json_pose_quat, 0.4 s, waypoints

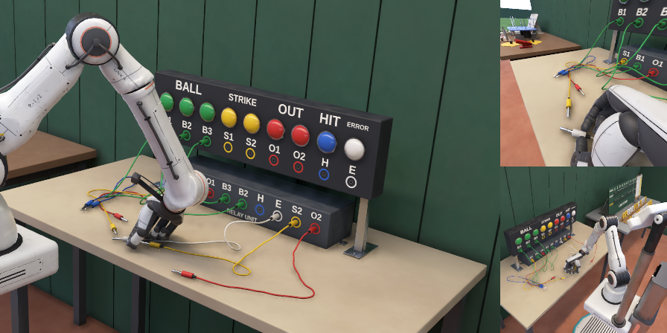R 465 -42 -2, -31 41 -86, 81 59 -1, 3, tips 25 47 154, 26 80 157, 9 61 105, -14 57 94, -30 56 84. Base. Camera -699 -1235 755, 78 55 -30, 60 -80 7
{"arm": {"position": [0.465, -0.042, -0.002], "rotation": [0.241, -0.437, -0.859, -0.119], "gripper": 0.003, "thumb": [0.025, 0.047, 0.154], "index": [0.026, 0.080, 0.157], "middle": [0.009, 0.061, 0.105], "ring": [-0.014, 0.057, 0.094], "little": [-0.030, 0.056, 0.084]}, "base": [0.000, 0.000, 0.000]}

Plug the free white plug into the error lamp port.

{"arm": {"position": [0.464, -0.042, -0.004], "rotation": [0.242, -0.436, -0.859, -0.118], "gripper": 0.000, "thumb": [0.025, 0.055, 0.152], "index": [0.027, 0.073, 0.153], "middle": [0.009, 0.062, 0.103], "ring": [-0.014, 0.057, 0.091], "little": [-0.030, 0.056, 0.082]}}
